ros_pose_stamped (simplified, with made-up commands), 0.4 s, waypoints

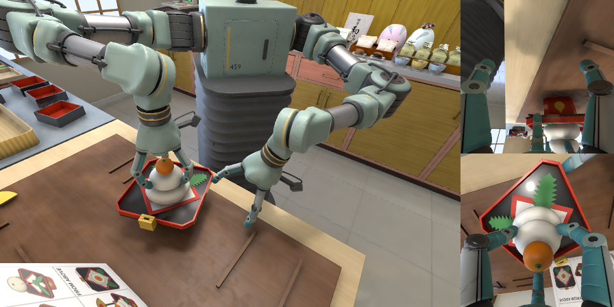R 424 -282 134, 0 0 -100, 100 -3 0, 69, tips 0 -42 146, 39 19 146, -35 23 146. L 450 -97 59, -19 -32 -93, 98 -5 -18, 142, tips 0 82 147, 71 -41 147, -67 -38 148. Base. Camera 825 -236 515, -75 20 -63, 22 97 5
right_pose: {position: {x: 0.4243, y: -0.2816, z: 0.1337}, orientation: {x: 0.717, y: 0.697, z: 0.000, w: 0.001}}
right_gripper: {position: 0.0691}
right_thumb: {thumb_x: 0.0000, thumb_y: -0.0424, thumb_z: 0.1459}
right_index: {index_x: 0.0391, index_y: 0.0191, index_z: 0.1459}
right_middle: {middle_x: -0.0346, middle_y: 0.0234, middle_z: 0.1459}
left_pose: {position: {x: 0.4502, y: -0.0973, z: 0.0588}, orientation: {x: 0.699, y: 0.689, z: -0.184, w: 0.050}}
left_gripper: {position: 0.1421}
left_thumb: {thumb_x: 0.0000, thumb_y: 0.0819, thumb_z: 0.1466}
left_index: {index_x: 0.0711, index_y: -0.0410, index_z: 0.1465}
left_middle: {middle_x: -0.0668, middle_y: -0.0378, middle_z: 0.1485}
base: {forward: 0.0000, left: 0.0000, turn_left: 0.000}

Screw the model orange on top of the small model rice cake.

right_pose: {position: {x: 0.4249, y: -0.2809, z: 0.1302}, orientation: {x: 0.803, y: 0.596, z: 0.000, w: 0.005}}
right_gripper: {position: 0.0546}
right_thumb: {thumb_x: 0.0000, thumb_y: -0.0110, thumb_z: 0.1354}
right_index: {index_x: -0.0027, index_y: 0.0019, index_z: 0.1279}
right_middle: {middle_x: -0.0004, middle_y: -0.0037, middle_z: 0.1289}
left_pose: {position: {x: 0.4486, y: -0.0999, z: 0.0575}, orientation: {x: 0.703, y: 0.686, z: -0.184, w: 0.048}}
left_thumb: {thumb_x: 0.0000, thumb_y: 0.0820, thumb_z: 0.1466}
left_middle: {middle_x: -0.0754, middle_y: -0.0442, middle_z: 0.1447}
base: {forward: 0.0000, left: 0.0001, turn_left: 0.000}
